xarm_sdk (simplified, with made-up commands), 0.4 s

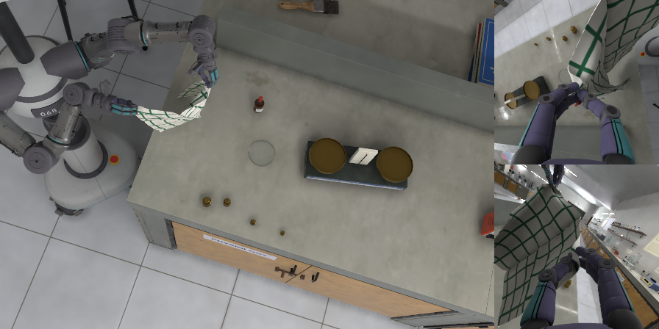R 263 204 1145, 70 71 8, 54 -60 59, 0, tips 0 -4 98, 8 4 98, -8 4 98. L 315 411 1221, 40 -7 -91, -85 -39 -34, 0, tips 0 6 96, 8 -3 97, -8 -2 97. Camera 897 75 2622, -22 22 -95, 47 88 9
right.set_servo_cartesian([263.0, 204.4, 1145.3, 81.9, -53.1, 141.8])
right.set_gripper_position(0)
right.move_thumb(0.0, -4.2, 98.3)
right.move_index(7.6, 4.4, 98.3)
right.move_middle(-7.6, 4.5, 98.4)
left.set_servo_cartesian([315.3, 411.3, 1221.2, -159.4, -12.2, -70.1])
left.set_gripper_position(0)
left.move_thumb(0.0, 6.4, 96.5)
left.move_index(7.6, -2.8, 97.1)
left.move_middle(-7.6, -1.9, 97.2)

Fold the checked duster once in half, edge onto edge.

right.set_servo_cartesian([263.8, 217.2, 1153.4, 95.6, -67.9, 134.6])
right.set_gripper_position(6)
right.move_thumb(0.0, 8.9, 91.5)
right.move_index(7.6, -5.3, 93.8)
right.move_middle(-7.6, -5.2, 94.0)
left.set_servo_cartesian([310.9, 446.8, 1196.8, -155.7, 0.2, -69.8])
left.move_thumb(0.0, -1.1, 93.0)
left.move_index(7.6, 2.7, 94.4)
left.move_middle(-7.6, 4.1, 93.9)
